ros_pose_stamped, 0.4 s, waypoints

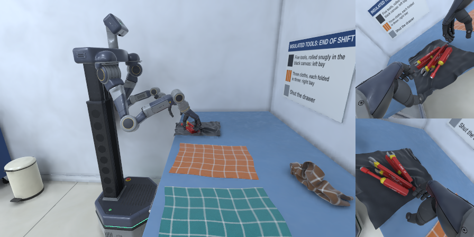R 517 -129 875, -16 4 -99, 88 47 -12, 51, tips 15 14 124, 21 80 125, 4 80 125, -13 80 122, -27 82 110. L 407 108 893, 25 -10 -96, -97 3 -26, 51, tips 15 -14 124, 21 -80 126, 4 -80 125, -13 -80 122, -27 -83 109. Base. Camera 587 -1226 1282, -12 95 -30, 99 12 -4
right_pose: {position: {x: 0.5175, y: -0.1293, z: 0.8747}, orientation: {x: -0.515, y: -0.853, z: 0.022, w: 0.079}}
right_gripper: {position: 0.0511}
right_thumb: {thumb_x: 0.0151, thumb_y: 0.0137, thumb_z: 0.1244}
right_index: {index_x: 0.0212, index_y: 0.0797, index_z: 0.1252}
right_middle: {middle_x: 0.0040, middle_y: 0.0799, middle_z: 0.1253}
right_ring: {ring_x: -0.0126, ring_y: 0.0805, ring_z: 0.1216}
right_little: {little_x: -0.0271, little_y: 0.0824, little_z: 0.1095}
left_pose: {position: {x: 0.4067, y: 0.1079, z: 0.8930}, orientation: {x: -0.685, y: 0.715, z: -0.127, w: 0.056}}
left_gripper: {position: 0.0509}
left_thumb: {thumb_x: 0.0148, thumb_y: -0.0139, thumb_z: 0.1241}
left_index: {index_x: 0.0210, index_y: -0.0797, index_z: 0.1256}
left_middle: {middle_x: 0.0044, middle_y: -0.0800, middle_z: 0.1254}
left_ring: {ring_x: -0.0126, ring_y: -0.0803, ring_z: 0.1216}
left_little: {little_x: -0.0274, little_y: -0.0825, little_z: 0.1088}
base: {forward: 0.0000, left: 0.0000, turn_left: 0.000}

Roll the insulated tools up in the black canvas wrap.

right_pose: {position: {x: 0.5092, y: -0.1255, z: 0.8857}, orientation: {x: -0.566, y: -0.823, z: -0.010, w: 0.045}}
right_gripper: {position: 0.0509}
right_thumb: {thumb_x: 0.0150, thumb_y: 0.0126, thumb_z: 0.1244}
right_index: {index_x: 0.0213, index_y: 0.0801, index_z: 0.1252}
right_ring: {ring_x: -0.0127, ring_y: 0.0820, ring_z: 0.1216}
right_little: {little_x: -0.0272, little_y: 0.0831, little_z: 0.1095}
left_pose: {position: {x: 0.4059, y: 0.1085, z: 0.8926}, orientation: {x: -0.685, y: 0.715, z: -0.126, w: 0.056}}
left_gripper: {position: 0.0514}
left_thumb: {thumb_x: 0.0149, thumb_y: -0.0124, thumb_z: 0.1245}
left_index: {index_x: 0.0210, index_y: -0.0795, index_z: 0.1256}
left_middle: {middle_x: 0.0044, middle_y: -0.0804, middle_z: 0.1254}
left_ring: {ring_x: -0.0126, ring_y: -0.0807, ring_z: 0.1216}
left_little: {little_x: -0.0274, little_y: -0.0827, little_z: 0.1089}
base: {forward: 0.0004, left: 0.0000, turn_left: 0.000}
